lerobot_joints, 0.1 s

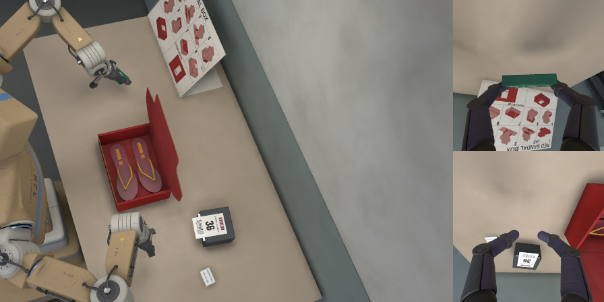R joints 120 43 -117 123 -70 -1 77, 397 -284 155, 25 0 -97, -1 100 0, 32, tips 0 -25 146, 0 24 146. L joints 111 41 -121 113 -74 -24 101, 466 365 123, 44 27 -86, -51 86 0, 67, tips 0 44 146, 0 -40 146. Torso joints 469. Base. Camera 234 -586 1760, 29 30 -91, 93 -32 19
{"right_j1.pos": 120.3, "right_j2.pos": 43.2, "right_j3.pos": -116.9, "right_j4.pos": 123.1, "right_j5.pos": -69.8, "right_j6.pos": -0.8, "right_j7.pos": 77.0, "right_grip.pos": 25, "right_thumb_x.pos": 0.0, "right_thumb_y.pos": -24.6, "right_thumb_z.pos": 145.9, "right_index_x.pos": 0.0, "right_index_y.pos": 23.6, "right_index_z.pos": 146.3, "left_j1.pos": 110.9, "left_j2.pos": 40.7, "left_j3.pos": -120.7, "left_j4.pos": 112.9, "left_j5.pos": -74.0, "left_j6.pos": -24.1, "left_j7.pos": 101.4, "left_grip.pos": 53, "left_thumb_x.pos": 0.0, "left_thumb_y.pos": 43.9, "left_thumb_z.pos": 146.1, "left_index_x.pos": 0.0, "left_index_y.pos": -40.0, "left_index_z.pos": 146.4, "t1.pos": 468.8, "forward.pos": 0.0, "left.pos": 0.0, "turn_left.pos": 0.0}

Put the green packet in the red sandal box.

{"right_j1.pos": 120.3, "right_j2.pos": 43.3, "right_j3.pos": -116.9, "right_j4.pos": 123.2, "right_j5.pos": -69.8, "right_j6.pos": -0.9, "right_j7.pos": 77.0, "right_grip.pos": 25, "right_thumb_x.pos": 0.0, "right_thumb_y.pos": -24.7, "right_thumb_z.pos": 145.9, "right_index_x.pos": 0.0, "right_index_y.pos": 23.7, "right_index_z.pos": 146.3, "left_j1.pos": 111.6, "left_j2.pos": 33.3, "left_j3.pos": -120.5, "left_j4.pos": 119.7, "left_j5.pos": -73.5, "left_j6.pos": -24.4, "left_j7.pos": 106.4, "left_grip.pos": 42, "left_thumb_x.pos": 0.0, "left_thumb_y.pos": 36.2, "left_thumb_z.pos": 145.7, "left_index_x.pos": 0.0, "left_index_y.pos": -29.0, "left_index_z.pos": 145.3, "t1.pos": 468.9, "forward.pos": 0.0, "left.pos": 0.0, "turn_left.pos": 0.0}
